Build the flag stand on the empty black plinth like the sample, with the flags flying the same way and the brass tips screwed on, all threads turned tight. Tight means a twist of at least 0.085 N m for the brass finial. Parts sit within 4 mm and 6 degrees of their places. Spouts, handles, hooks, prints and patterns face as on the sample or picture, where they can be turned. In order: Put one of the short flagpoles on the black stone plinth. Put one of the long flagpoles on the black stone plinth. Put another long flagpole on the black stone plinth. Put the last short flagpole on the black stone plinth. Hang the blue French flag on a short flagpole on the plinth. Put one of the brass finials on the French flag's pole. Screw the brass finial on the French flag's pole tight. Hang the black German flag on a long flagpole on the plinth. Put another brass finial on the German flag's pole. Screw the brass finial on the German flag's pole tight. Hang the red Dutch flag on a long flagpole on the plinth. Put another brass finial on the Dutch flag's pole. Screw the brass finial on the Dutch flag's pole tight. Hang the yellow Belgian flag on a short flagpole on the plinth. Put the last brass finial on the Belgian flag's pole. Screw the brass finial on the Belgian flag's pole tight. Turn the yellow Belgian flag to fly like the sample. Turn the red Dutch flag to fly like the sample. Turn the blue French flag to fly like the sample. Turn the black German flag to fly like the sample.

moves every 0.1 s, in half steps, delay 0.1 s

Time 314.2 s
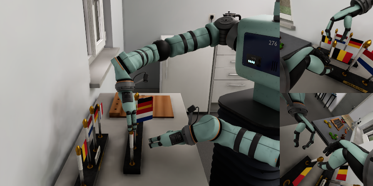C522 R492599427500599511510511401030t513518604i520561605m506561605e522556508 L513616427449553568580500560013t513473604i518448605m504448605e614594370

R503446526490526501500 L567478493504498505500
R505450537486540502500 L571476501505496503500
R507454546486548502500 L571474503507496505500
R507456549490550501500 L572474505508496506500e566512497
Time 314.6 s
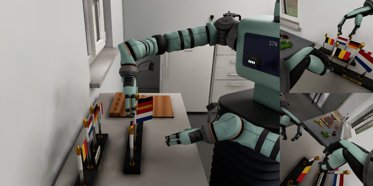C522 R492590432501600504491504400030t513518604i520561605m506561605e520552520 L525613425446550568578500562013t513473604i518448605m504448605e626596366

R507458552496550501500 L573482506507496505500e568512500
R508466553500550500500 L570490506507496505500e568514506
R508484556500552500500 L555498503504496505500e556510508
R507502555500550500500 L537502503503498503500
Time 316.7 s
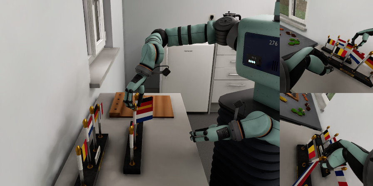C522 R494595453500600500422500437016t513524605i520553605m506553605e522549542 L546609427441542569576500565013t513473604i518448605m504448605e648600367

R501498502501498502500t500501500i500499500m499500500
Rt500505498i499497499m500499499
Rt501510496i499495498m500496498
R502496499500496500500t501511496i499495498
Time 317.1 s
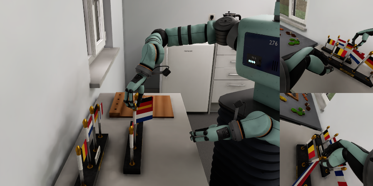C522 R494595453500600501423500437012t513526605i520551605m505552605e522549542 L546609427441542569576500565013t513473604i518448605m504448605e648600367

R499496496502482499500t500507498m500497499
R495496494504466499500m500497499
R494496492506442498500
R495496494509422495500t501508498m500496499
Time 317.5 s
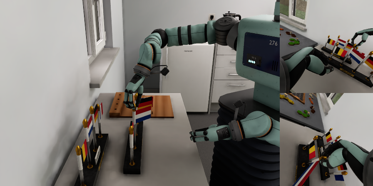C522 R493595452500600503432502427010t513528604i520550605m506551605e522549542 L546609427441542569576500565013t513473604i518448605m504448605e648600367

R496494495510412494500t501509498i499495499
R500494497510414494500t501510497m499495498
R502496499506432495500t501512496i499494498
R503496500505454496500
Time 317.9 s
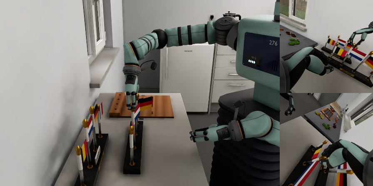C522 R492595451501599510488510401010t513528604i520550605m505551605e521549537 L546609427441542569576500565013t513473604i518448605m504448605e648600367

R503496500503476497500t501513496i499493498m500494498
hold
hold
hold
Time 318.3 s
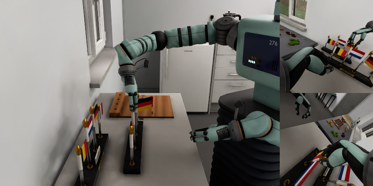C522 R492595451501599512510512401009t513528604i520549605m505551605e520550533 L546609427441542569576500565013t513473604i518448605m504448605e648600367

R504496502501504502500
hold
R503498500500502500500
R501498502500502500500t501510497i499495498m500496498
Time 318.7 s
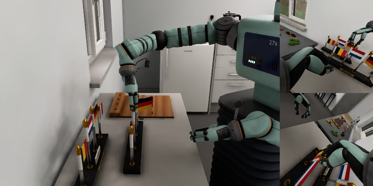C522 R493595451500599513508513401009t513528604i520549605m505550605e520550533 L546609427441542569576500565013t513473604i518448605m504448605e648600367

R501498502t500503499i500498499m500499499
R503500500t500499500i500501500m500501500
Rt500499500i500502500m500501500
Rt500499500i500502500m500502500
R501498502t500498500i500503500m500503500
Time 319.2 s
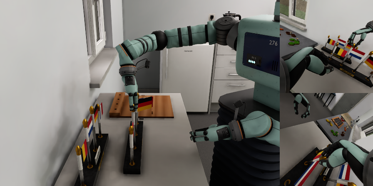C522 R493595451501599513507513401013t513526605i520551605m505552605e521550533 L546609427441542569576500565013t513473604i518448605m504448605e648600367

Rt500494500i500507500m500506500
Rt500492500i500509500m500508501
Rt500494500
hold
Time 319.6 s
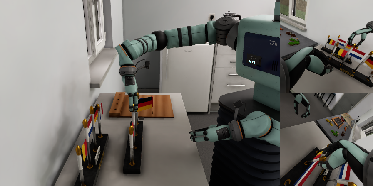C522 R492595451501599513507513401026t513519605i520558605m505559605e521550534 L546609427441542569576500565013t513473604i518448605m504448605e648600367

hold
hold
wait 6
R503478500
R503458500
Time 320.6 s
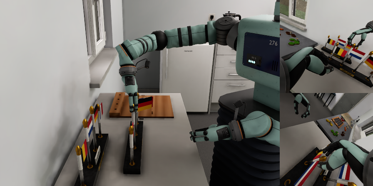C522 R492595451501599513507513401030t513518604i520561605m505561605e521550534 L546609427441542569576500565013t513473604i518448605m504448605e648600367

R502444506494506500500
R503438516490514501500
R505438543486526502500
R507448570483538501500
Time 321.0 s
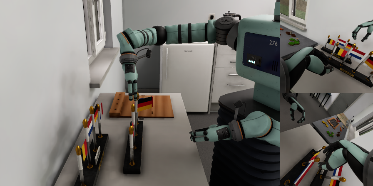C522 R493583453501600508499508400030t513518604i520561605m505561605e521545537 L546609427441542569576500565013t513473604i518448605m504448605e648600367

R508472590488544502500
R508496600496548501500
R510518599500548500500
R509534594500546500500
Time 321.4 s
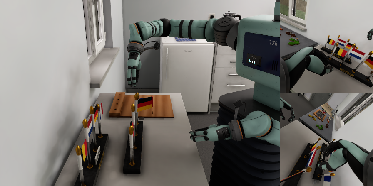C522 R494578471500600500470500405030t513518604i520561605m505561605e529539560 L546609427441542569576500565013t513473604i518448605m504448605e648600367

R506544589500546500500
R507550586502548499500
R507552577503546500500
R507552567501538502500
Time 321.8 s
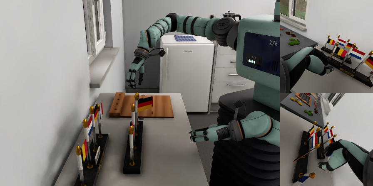C522 R495588491500600500437500422030t513518604i520561605m505561605e541534575 L546609427441542569576500565013t513473604i518448605m504448605e647600367

R505548543500524500500
R504542520502512499500t500502500i500498500m500498500
R502536506t500505499m500498499
R502530499t500501500m500499500
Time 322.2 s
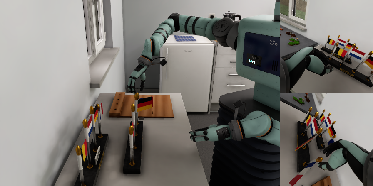C522 R496601501500600500423500436028t513519604i520560605m505560605e546534579 L546609427441542569576500565013t513473604i518448605m504448605e647600367

R502516499
R503502500
hold
hold
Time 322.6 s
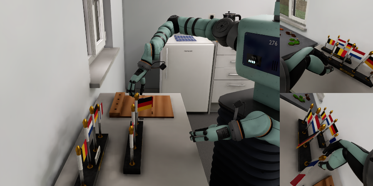C522 R496604501500600500423501436027t513519604i520559605m505559605e545537579 L546609427441542569576500565013t513473604i518448605m504448605e647600367

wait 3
R503496497
hold
R502496499
hold
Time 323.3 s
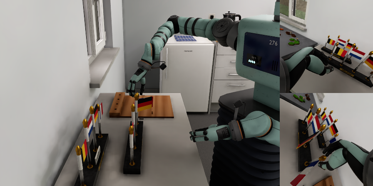C522 R496604501500600501423501436027t513519604i520559605m505559605e545537579 L546609427441542569576500565013t513473604i518448605m504448605e647600367

hold
R502498499498502501500t500501500m500499500
Rt500502500i500498500m500497500
Rt500508500i500492500m500495500
R503498500500502500500t500505500i500496500m500495500
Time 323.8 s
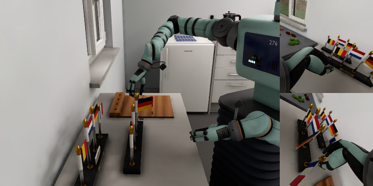C522 R495604501500600500422500437024t513521604i520558605m505558605e545537579 L546609427441542569576500565013t513473604i518448605m504448605e647600367

Rt500505500i500495500m500495500
Rt500504500i500496500m500495500
Rt500504500m500496500
R502496499500498500500t500504499i499498499m500498499
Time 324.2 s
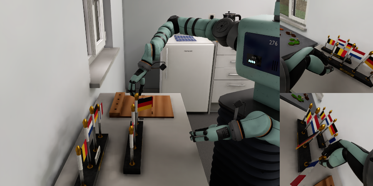C522 R495604501500600500422500438012t513526605i521551605m505551606e545537579 L546609427441542569576500565013t513473604i518448605m504448605e647600367

Rt501509497i499497499m500497498
R502498499501496502500t501513495i499495498m500495497
R500496497501488502500i499494498
R498496494503476500500t501512496i499493497m500493497
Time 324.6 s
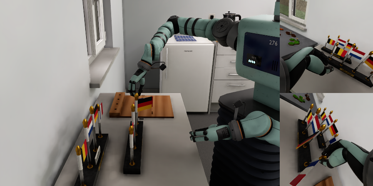C522 R495604501500600500424500435009t513529604i520551605m505551605e545538579 L546609427441542569576500565013t513473604i518448605m504448605e647600367

R496496493504456499500i498493498
R496496493509438498500
R496494495510426497500m499494498
R500494497509418495500
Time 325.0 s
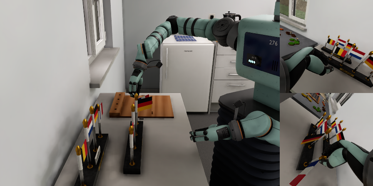C522 R494604500500600504447503415009t513529604i520551605m506550605e543537577 L546609427441542569576500565013t513473604i518448605m504448605e647600367

R503496497506420495500
R505496496506430495500
R504496499506448495500
R503494500505466496500
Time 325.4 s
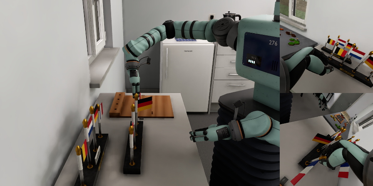C522 R494604499500599510507510401009t513528604i519551605m505550605e538542571 L546609427441543569576500565013t513473604i518448605m504448605e647600367

R503496497503484497500
hold
R503496500
hold
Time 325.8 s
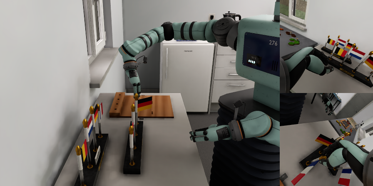C522 R494604499501599512518511402009t513528604i519551605m505550605e535544568 L546609427441542569576500565013t513473604i518448605m504448605e648600367

hold
hold
R503496500500496500500
R503496500500494500500
R503498500500496500500
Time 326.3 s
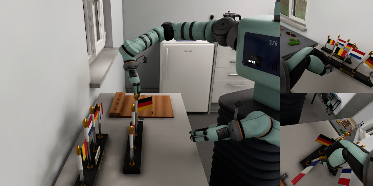C522 R494604499500599512519511403009t513528604i519551605m505550605e535544568 L546609427441542569576500565013t513473604i518448605m504448605e647600367

Rt500509497i500495498m500496498
Rt500503499i500498499m500499499
R502498499t500499500i500501500m500501500
Rt500499500i499502500m500501500
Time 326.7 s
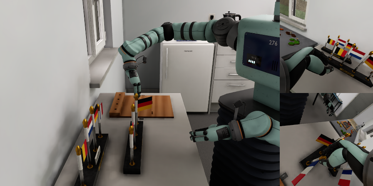C522 R494604500500599511521511403010t513527604i520551605m505550605e535545568 L546609427441542569576500565013t513473604i518448605m504448605e647600367

R503498500t500499500i499502500m500502500
Rt500498500i500503500m500503500
Rt500494500i500506500m500507500
Rt500492500i500508500m500509500
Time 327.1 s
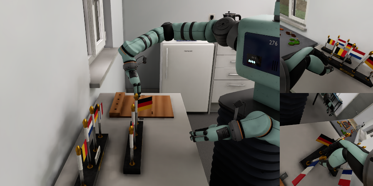C522 R494605500500599512521511403016t513525604i519554605m505553605e535545568 L546609427441542569576500565013t513473604i518448605m504448605e647600367

Ri500506500
hold
Ri501501500
hold
hold
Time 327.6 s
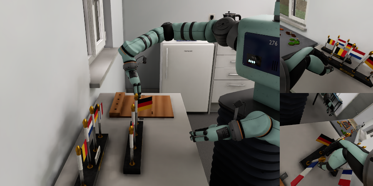C522 R494605500500599512521511403030t512518604i520561605m505561605e535545568 L546609427441542569576500565013t513473604i518448605m504448605e647600367

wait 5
R503496503493500501500t500501500m501501500
R502494506487500500500t501505499i500498500m501499500
R502494509486498502500t500502500
R502496509486500502500t500502500i499500500m500500501
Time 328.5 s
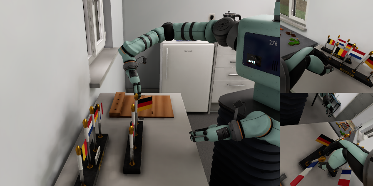C522 R494604500500600507521507402029t513519604i520560605m505561605e537545570 L546609427441542569576500565013t513473604i518448605m504448605e647600367

Rt500505500i499498500m500498500
R503496500497502500500t500503500i500496500m500496500
Rt500505500i500490500m500490500
Ri500493500m500490500
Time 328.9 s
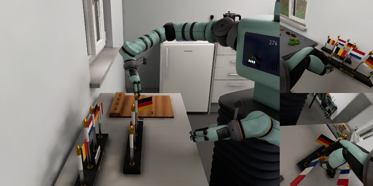C522 R494604501500600500521500402022t513523604i520558605m506559605e538545572 L546609427441543569576500565013t513473604i518448605m504448605e647600367

Rm500495500
Rt500502500i500497500m500497500
R503498500500498500500i500499499m500499499
Rt501507498i500497499m499496498
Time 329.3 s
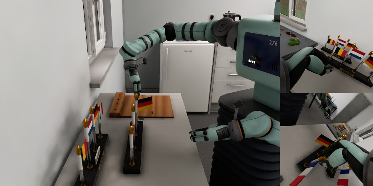C522 R494604501500600500520500402013t513525604i520551605m506551605e538545572 L546609427441542569576500565013t513473604i518448605m504448605e647600367

R502496496506500500500t501512496i499495498m499495497
R502496493508502501500
R502494493510502499500i499494498m500494498
R502494493513502500500
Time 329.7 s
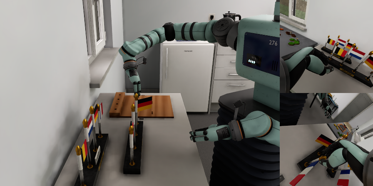C522 R494604500500600503521503402010t513528604i520550605m505550604e537545571 L546609427441543569576500565013t513473604i518448605m504448605e647600367

R502494493513502500500
R502496496510502499500m500495498
hold
R503496500
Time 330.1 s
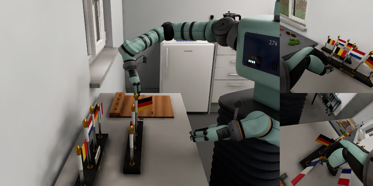C522 R494604500501599512519511403010t513527604i520550605m505549604e535544568 L546609427441542569576500565013t513473604i518448605m504448605e647600367

hold
hold
hold
hold
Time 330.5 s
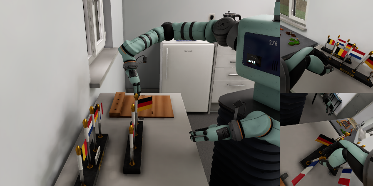C522 R494604500501599512519512403010t513527604i520550605m505549604e535544568 L546609427441542569576500565013t513473604i518448605m504448605e648600367

R502496499501498502500
hold
R503496500500498500500
R503498500t500509497i499496499m500497499
Rt500503500i500499500m500499500
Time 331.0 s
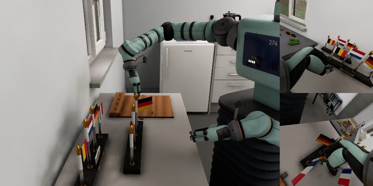C522 R494604500500599512520512403010t513527604i520550605m505549604e535544568 L546609427441542569576500565013t513473604i518448605m504448605e647600367

R503498500t500499500i500501500m500501500
Rt500499500i500501500m500501500
Rt500499500i500502500m500502500
R502498499t500498500i500503500m500503500
Rt500494500i500507500m500508500
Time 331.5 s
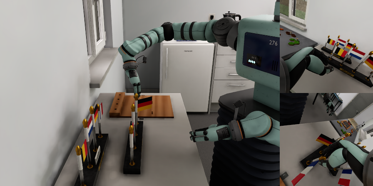C522 R494604500500599512521512403014t513525604i520552605m505551605e535545568 L546609427441542569576500565013t513473604i518448605m504448605e647600367

Rt500493500i500508500m500509500
Rt500495500
Ri500504500
hold
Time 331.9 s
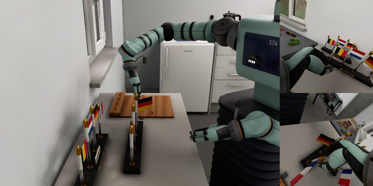C522 R494604500500599512521512403029t513519604i520559605m505560605e535545568 L546609427441542569576500565013t513473604i518448605m504448605e647600367

hold
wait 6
R505496503493500501500t500501500i500501500
R505496506484500500500t500506499i500499500m500499500
R505496509484500500500t500502500
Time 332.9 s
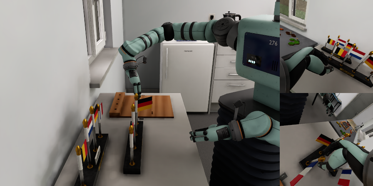C522 R494604500500599510521510403030t513518604i520561605m505561605e536545569 L546609427441542569576500565013t513473604i518448605m504448605e647600367

R504496507487500500500t500502500i500500501
R504496505492502499500t500505499i500498500m500498500e506496508
Rt500503500i500496500m500496500
Rt500502501i500491500m500491501
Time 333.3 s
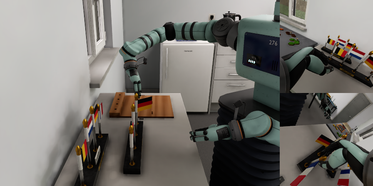C522 R494604501500600500520500402023t513523604i520560605m505559605e538545572 L546609427441543569576500565013t513473604i518448605m504448605e647600367

Rt500501501i500490500m500491501
R502498499t500503500i500495500m500495500
Rt500504500i500496500m500497500
Rt500505500
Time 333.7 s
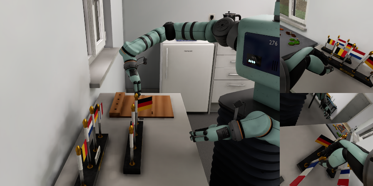C522 R494604501501600500520500402013t513525605i520551605m505551606e538545572 L546609427441542569576500565013t513473604i518448605m504448605e647600367

R503496500501498502500t500503499i500498499m500497499
R503496497504498502500t500506498i499497499m500495498
R502496493506500500500t500507497m500494497
R501496492510500499500i499497499
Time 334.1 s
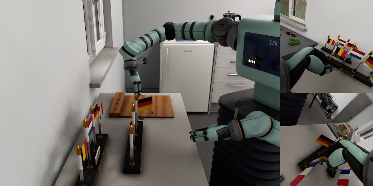C522 R494604501500600502521502402011t513526604i520550605m506550606e538545571 L546609427441542569576500565013t513473604i518448605m504448605e647600367

R502494493514500498500t500508498
R503494495513500500500
R502496496508500501500t500509497m499496498
hold
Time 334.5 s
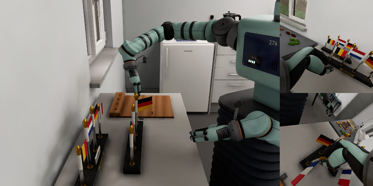C522 R494604500501599511521510403010t513526604i520549605m506549605e536544569 L546609427441542569576500565013t513473604i518448605m504448605e647600367

R503496500503500500500i500497499
hold
hold
R504496499500498500500
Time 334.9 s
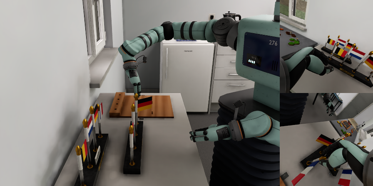C522 R494604500501599512521512403010t513526604i520549605m505550605e535544568 L546609427441542569576500565013t513473604i518448605m504448605e648600367

R504496499500496500500
R502498499
R502500499t500507498i499498499m500497499
Rt500502500i500499500m500499500
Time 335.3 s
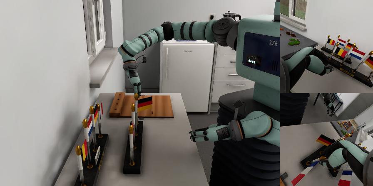C522 R494604499501599512522512403010t513526604i520549605m505550605e535544568 L546609427441542569576500565013t513473604i518448605m504448605e647600367

R503498500t500499500i500501500m500501500
R503498500t500499500i500501500
Rt500499500i500502500m500502500
Rt500498500i500503500m500503500
Rt500494500i500508500m500508500
Rt500493500i500509500m500509500
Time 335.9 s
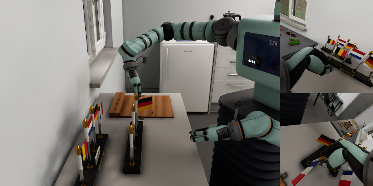C522 R494605499501599512522512403016t513523604i520552605m505553605e535544568 L546609427441542569576500565013t513473604i518448605m504448605e647600367

Rt500495500
Rt500498500i500504500
hold
R503496500498500501500t500502500i500499500m500498500
